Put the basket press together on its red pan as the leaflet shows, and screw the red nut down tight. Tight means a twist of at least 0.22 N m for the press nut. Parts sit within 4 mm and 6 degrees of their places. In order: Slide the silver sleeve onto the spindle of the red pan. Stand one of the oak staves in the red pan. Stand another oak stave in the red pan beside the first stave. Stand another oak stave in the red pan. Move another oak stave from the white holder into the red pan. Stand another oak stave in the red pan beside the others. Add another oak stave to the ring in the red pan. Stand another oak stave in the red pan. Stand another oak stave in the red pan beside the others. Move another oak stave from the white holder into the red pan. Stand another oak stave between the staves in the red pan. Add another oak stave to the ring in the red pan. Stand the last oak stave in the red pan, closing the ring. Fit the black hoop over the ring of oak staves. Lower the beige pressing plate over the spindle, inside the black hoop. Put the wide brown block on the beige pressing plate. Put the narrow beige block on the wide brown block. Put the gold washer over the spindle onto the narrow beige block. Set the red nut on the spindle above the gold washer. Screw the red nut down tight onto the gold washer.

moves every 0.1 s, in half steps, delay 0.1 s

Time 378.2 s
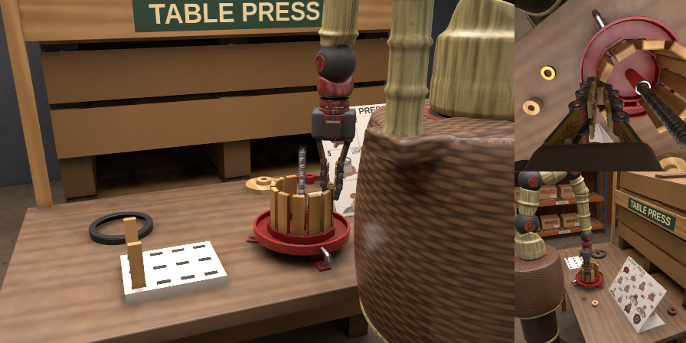C518 R539593496500600499402500521011e549422477

hold
hold
hold
hold
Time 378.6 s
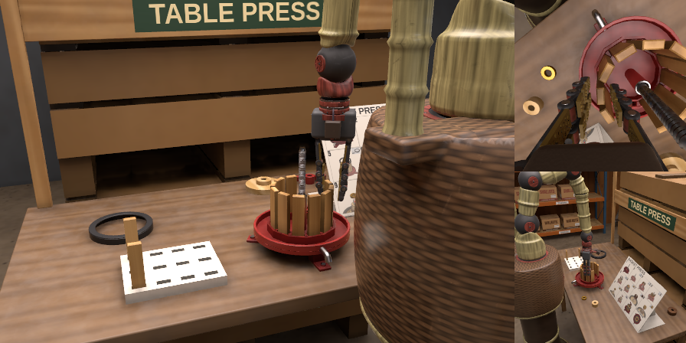C518 R539593496500600499402500521030e549421477

hold
R503472498
R503444498
R502414499
R501398495500504500500
